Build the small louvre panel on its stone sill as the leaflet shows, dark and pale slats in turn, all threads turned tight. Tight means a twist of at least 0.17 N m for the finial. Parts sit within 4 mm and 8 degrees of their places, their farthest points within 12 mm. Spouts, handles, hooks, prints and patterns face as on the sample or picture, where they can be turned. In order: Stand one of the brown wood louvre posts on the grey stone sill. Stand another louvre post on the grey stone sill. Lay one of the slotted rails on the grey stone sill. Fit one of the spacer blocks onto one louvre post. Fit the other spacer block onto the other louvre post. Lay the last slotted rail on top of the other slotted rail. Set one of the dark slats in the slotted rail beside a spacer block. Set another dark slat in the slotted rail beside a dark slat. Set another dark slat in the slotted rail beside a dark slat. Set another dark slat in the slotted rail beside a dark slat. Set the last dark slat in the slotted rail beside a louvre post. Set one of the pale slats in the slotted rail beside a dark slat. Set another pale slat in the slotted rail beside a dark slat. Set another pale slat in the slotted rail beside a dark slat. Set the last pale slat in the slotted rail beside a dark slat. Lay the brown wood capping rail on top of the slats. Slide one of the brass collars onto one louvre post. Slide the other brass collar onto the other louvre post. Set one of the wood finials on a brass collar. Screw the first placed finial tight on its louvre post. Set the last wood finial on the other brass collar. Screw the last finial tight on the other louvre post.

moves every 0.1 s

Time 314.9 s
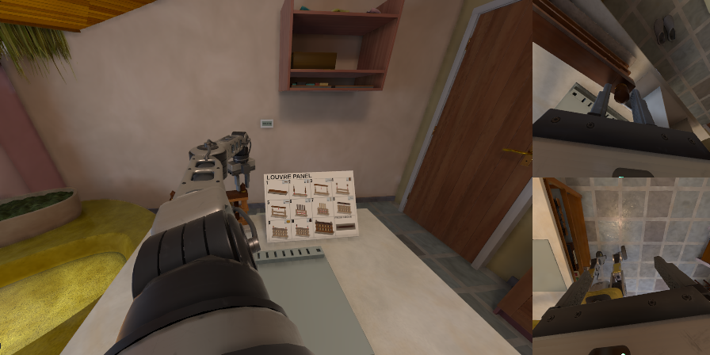C525 R583548198500600500533500406110e574516130 L472596424500600500572500570035e463540352 E571525

L500500500500444500500
L500500500500443500500
L500500500500443500500
L500500500500443500500
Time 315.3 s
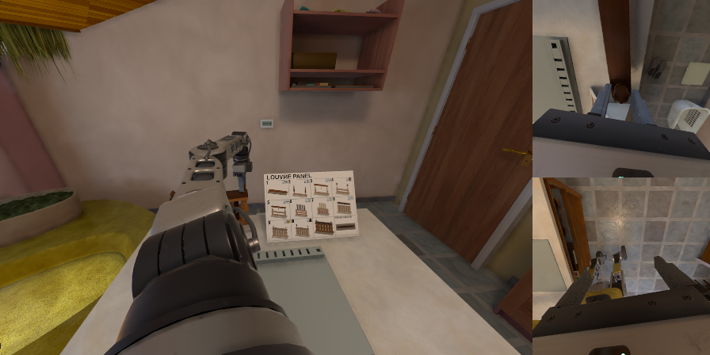C525 R583548198500600500533500406110e574516130 L472596424500600500497500600035e463540352 E571525

L500500500500444499500
L500500500500447499500
L500500500500453500500
L500500500499471500500
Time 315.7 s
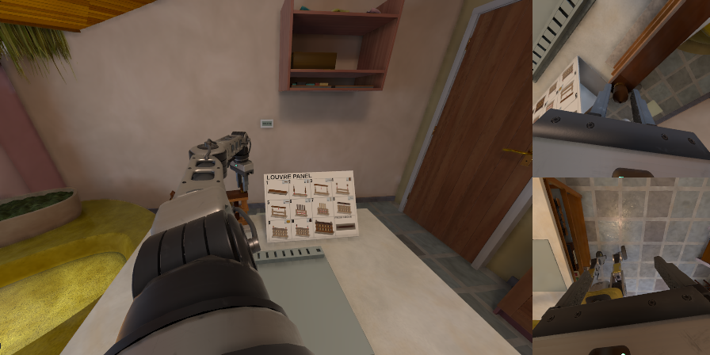C525 R583548198500600500533500406110e574516130 L472596424500600501428500569035e463539352 E571525

hold
hold
L500500500500500500484
hold
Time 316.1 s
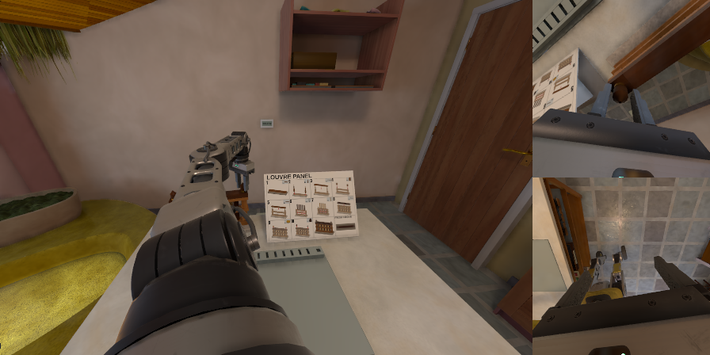C525 R583548198500600500533500406110e574516130 L472596424501600500422500562033e464541352 E571525

hold
L500500500500501500492
L500500500500504500500
L500500500500519500500
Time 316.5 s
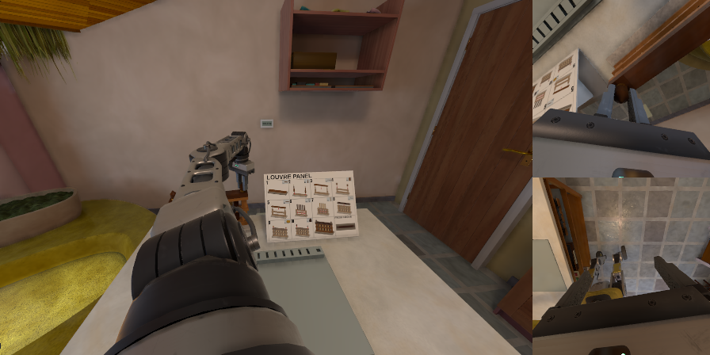C525 R583548198500600500533500406110e574516130 L472596424501600500423500564023e464541352 E571525

L500500500500537500500
L500500500500549500500
L500500500500555500500
L500500499500557500500
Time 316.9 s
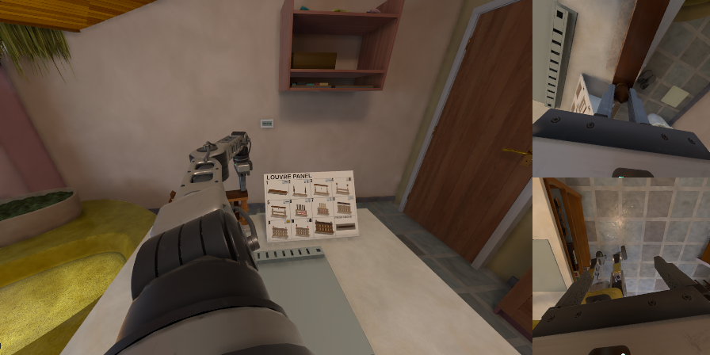C525 R583548198500600500533500406110e574516130 L472596424501600500478500598023e464541352 E571525

L500500499500557500500
L500500500500557500500
L500500500500557500500
L500500500500557500500
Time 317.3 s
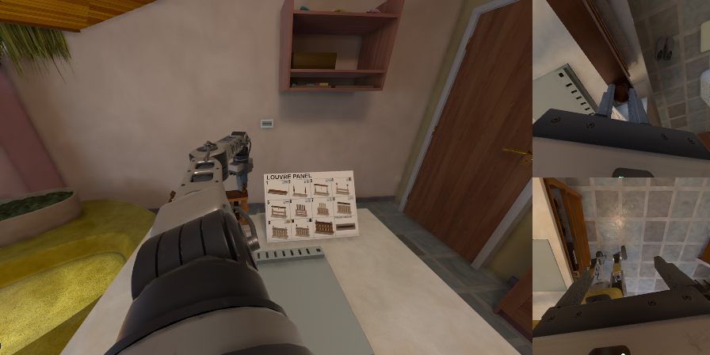C525 R583548198500600500533500406110e574516130 L472596424500600500549500587023e464541352 E571525

L500500500500557500500
L500500500500557500500
L499500500500557500500
L499500500500557500500
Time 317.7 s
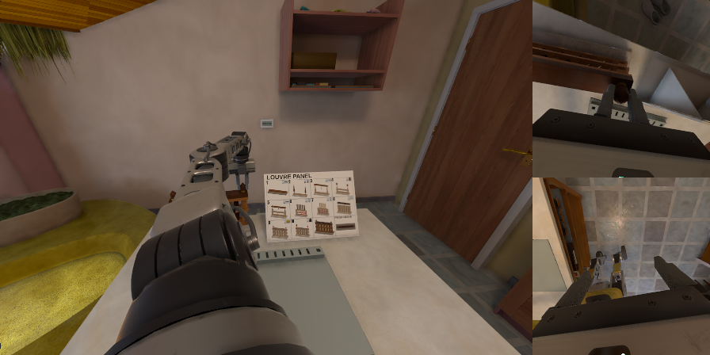C525 R583548198500600500533500406110e574516130 L472596424500600500598500521023e464541352 E571525

L499500500500556500500
L500500499500557500500
L500500499500557500500
L499500500500557500500
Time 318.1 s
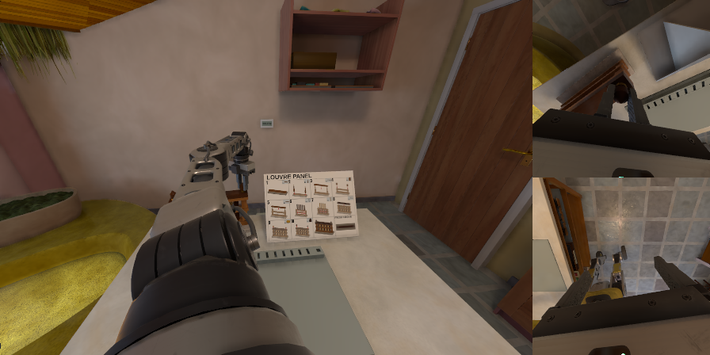C525 R583548198500600500533500406110e574516130 L472596424500600500575500434023e463541352 E571525

L499500500500557500500
L499500500500557500500
L499500500500557500500
L499500500500557500500
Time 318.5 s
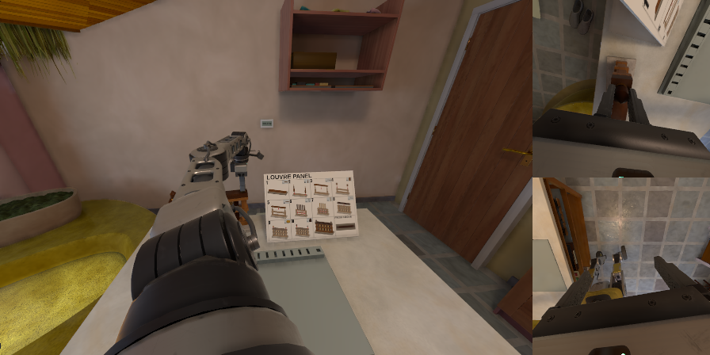C525 R583548198500600500533500406110e574516130 L472596424501600500511500401023e464541352 E571525

L499501500500557500500
L499501500500557500500
L500501500500556500500
L500501500500553500500
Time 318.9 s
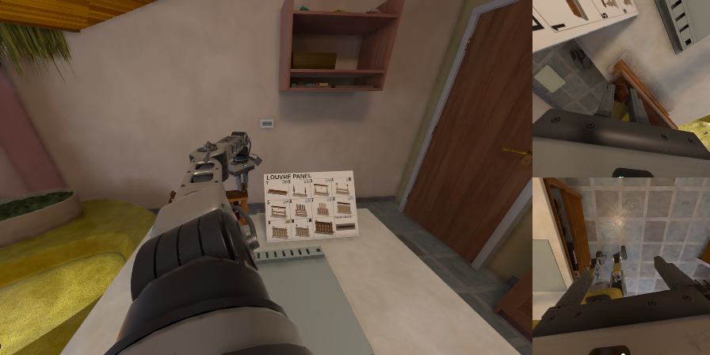C525 R583548198500600500533500406110e574516130 L472596424501600500427501432023e464541352 E571525

L500501500500546500500
L500501500500528500500
L500500500500511500500
hold
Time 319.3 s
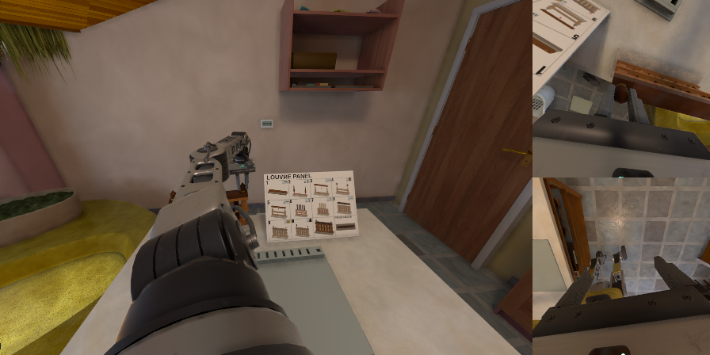C525 R583548198500600500533500406110e574516130 L472596424501600500405501470023e464541352 E571525

hold
L500500500500499500511
hold
L500500500500500500500
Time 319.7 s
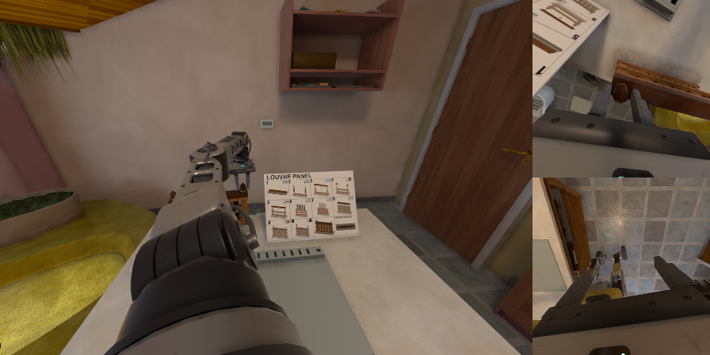C525 R583548198500600500533500406110e574516130 L472596424500600500405500470034e464541352 E571525

hold
L500500500500497500500
L500500500500480500500
L500500500500462500500
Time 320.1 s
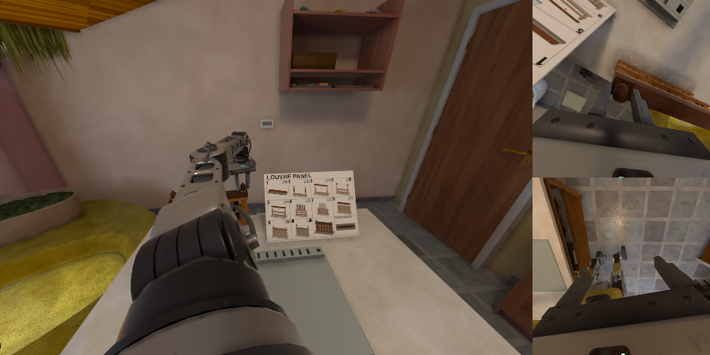C525 R583548198500600500533500406110e574516130 L472596424500600500412500452034e464541352 E571525

L500500500500450500500
L500500500500445500500
L500500500500444500500
L500500500500444500500
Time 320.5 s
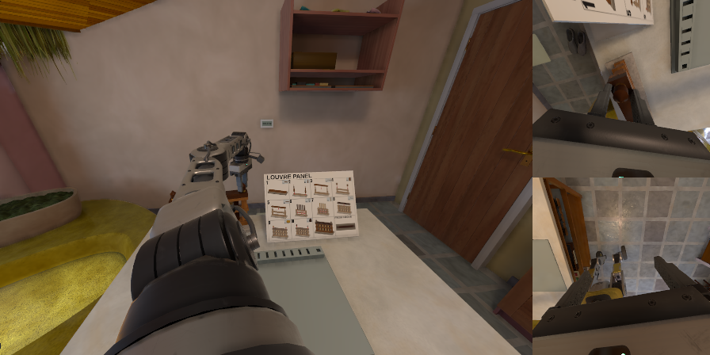C525 R583548198500600500533500406110e574516130 L472597424500600500463500407034e464541352 E571525

L500500500500443500500
L500500500500443500500
L500500500500443500500
L500500500500443500500
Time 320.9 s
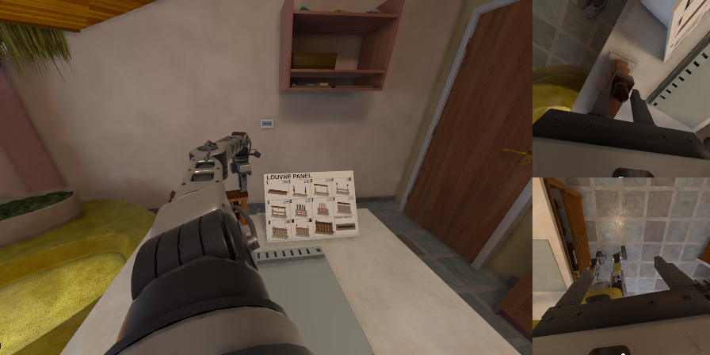C525 R583548198500600500533500406110e574516130 L472597424500600500554500416034e463540352 E571525

L500500500500443500500
L500500500500443500500
L500500500500443500500
L500500500500443500500
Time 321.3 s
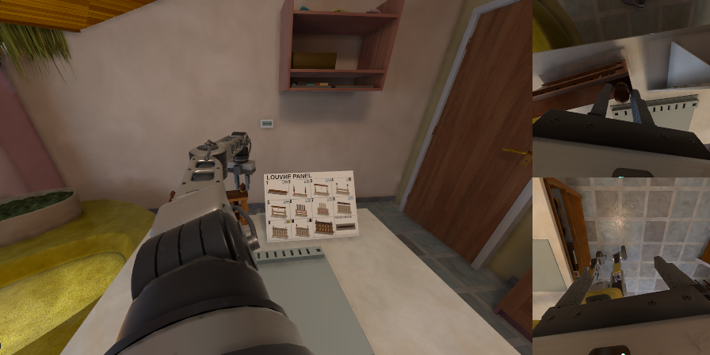C525 R583548198500600500533500406110e574516130 L472597424500600500599500484034e463540352 E571525

L500500500500443500500
L500500500500443500500
L500500500500443500500
L500500500500443500500
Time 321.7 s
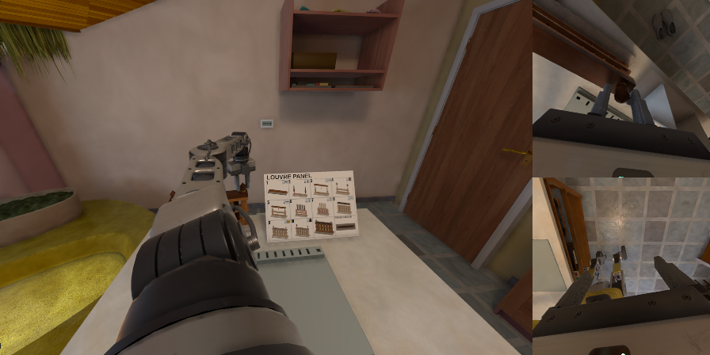C525 R583548198500600500533500406110e574516130 L472597424500600500578500562034e463540352 E571525

L500500500500443500500
L500500500500443500500
L500500500500444499500
L500500500500444499500
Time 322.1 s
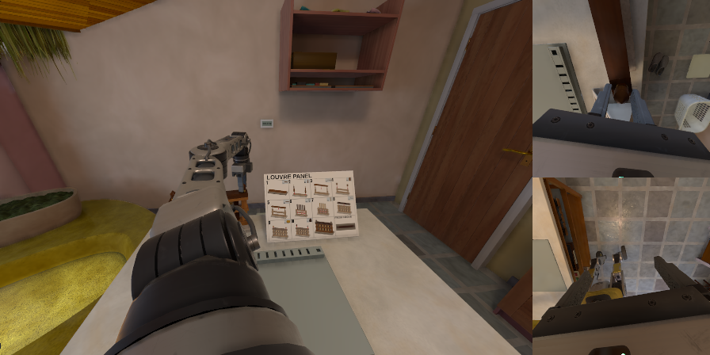C525 R583548198500600500533500406110e574516130 L472597424501600501507499600034e463540352 E571525

L500500500500443500500
L500500500499443500500
L500500500499446500500
L500500500499453500500
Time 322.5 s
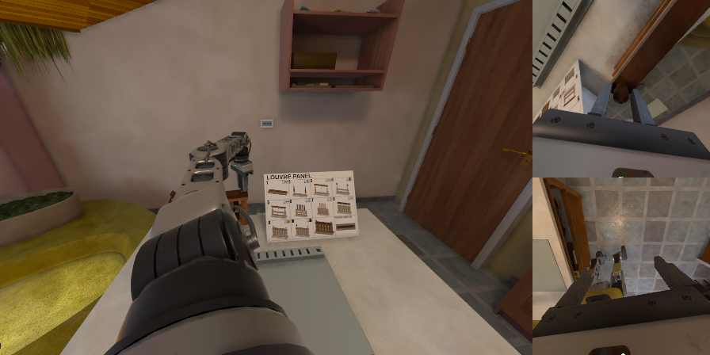C525 R583548198500600500533500406110e574516130 L472597424500600500432500574034e464541352 E571525

L500500500500472500500
L500500500500490500500
hold
L500500500500500500484
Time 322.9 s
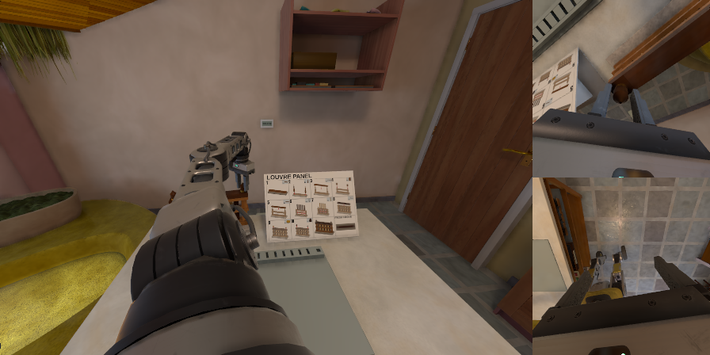C525 R583548198500600500533500406110e574516130 L472597424500600500421500561034e464541352 E571525

hold
hold
hold
L500500500500503500500
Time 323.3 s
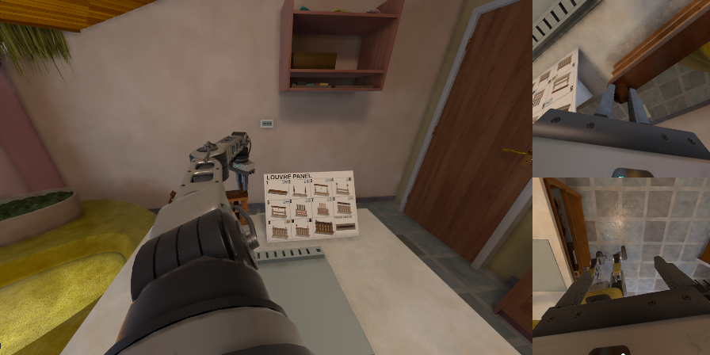C525 R583548198500600500533500406110e574516130 L472597424500600500421500562023e464541352 E571525

L500500500500519500493
L500500500500538500500
L500500500500550500504
L500500500500554500500
